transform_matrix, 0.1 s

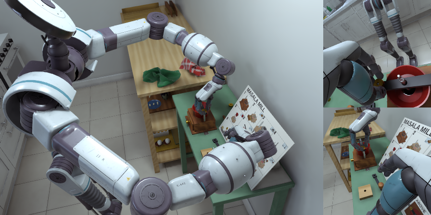R 677 -88 191, -54 19 -82, 34 94 0, 119, tips 21 -14 152, 30 130 154, 6 130 154. L 617 215 150, 0 -1 -100, 84 54 -1, 15, tips 25 -39 153, 34 -77 155, 8 -73 153. Base. Camera 516 -918 1111, -8 77 -63, 99 2 -11
right matrix: -0.773 0.337 -0.538 0.677 0.277 0.941 0.192 -0.088 0.571 -0.001 -0.821 0.191; gripper: 0.119; thumb: 0.021 -0.014 0.152; index: 0.030 0.130 0.154; middle: 0.006 0.130 0.154
left matrix: -0.543 0.840 0.000 0.617 0.840 0.543 -0.010 0.215 -0.008 -0.005 -1.000 0.150; gripper: 0.015; thumb: 0.025 -0.039 0.153; index: 0.034 -0.077 0.155; middle: 0.008 -0.073 0.153
base: 0.000 0.000 0.000

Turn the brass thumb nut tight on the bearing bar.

right matrix: -0.773 0.338 -0.537 0.676 0.278 0.941 0.192 -0.088 0.570 0.000 -0.822 0.192; middle: 0.006 0.130 0.155
left matrix: -0.520 0.854 -0.004 0.615 0.854 0.520 -0.001 0.216 0.001 -0.004 -1.000 0.151; gripper: 0.000; thumb: 0.018 -0.064 0.143; index: 0.032 -0.063 0.150; middle: 0.008 -0.067 0.150
